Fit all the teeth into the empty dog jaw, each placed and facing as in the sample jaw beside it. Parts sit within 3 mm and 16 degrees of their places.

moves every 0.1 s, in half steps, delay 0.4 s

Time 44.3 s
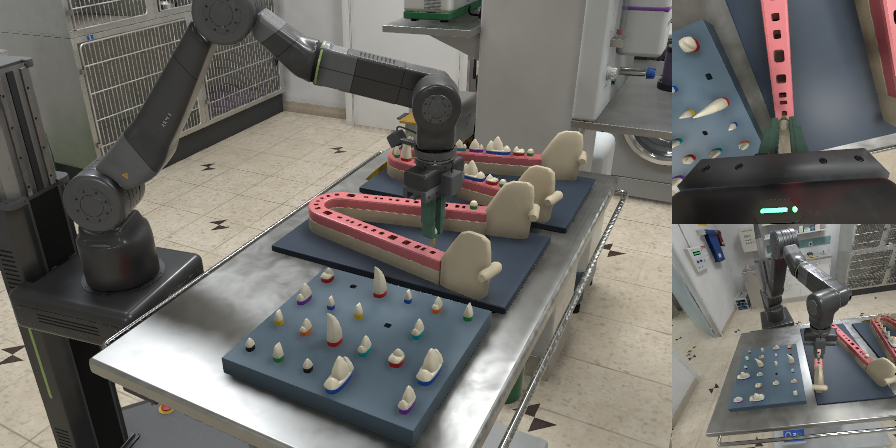C527 R536635501500600500567500574014e455540525

R496510501
hold
hold
R498498498500500500510
R498498498500500500508
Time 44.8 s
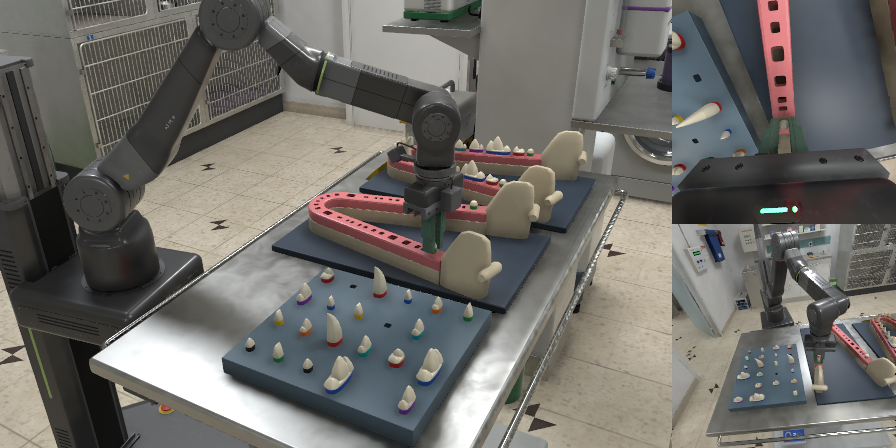C527 R536641501500600500567500574014e457542525

hold
hold
hold
hold
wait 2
R498490500
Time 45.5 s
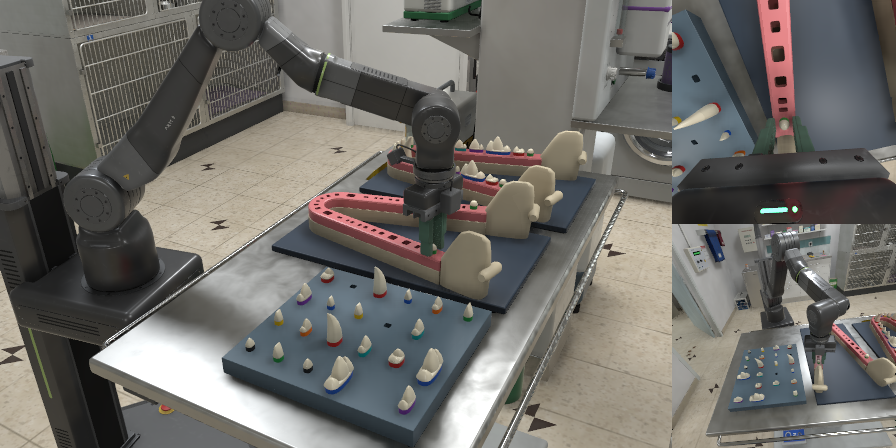C527 R536642501500600500567500574022e457541525

R496478501
R489472498500508500500
R479470497500518500511
R459476493500532500500
R441482491500546500500
R426492488500560500500
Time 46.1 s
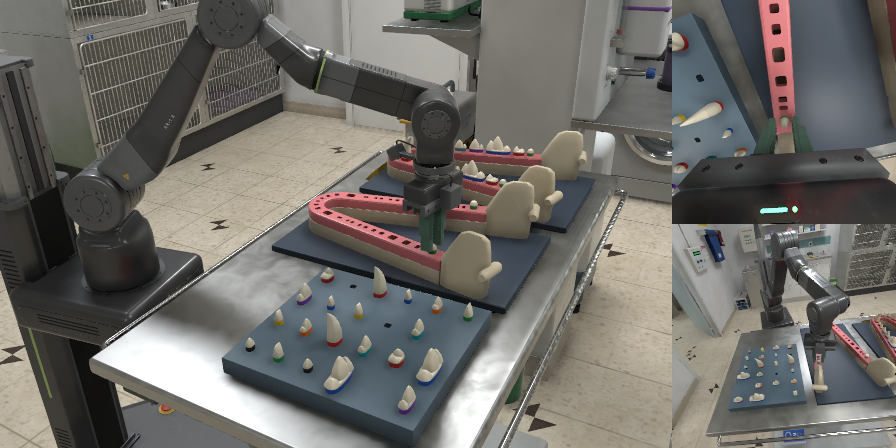C527 R536638501500600500569500572022e455540525

R417502488500568500500
R413510487500570500500
R413514487500570500500
R415516486500570500500
R417516488500570500500
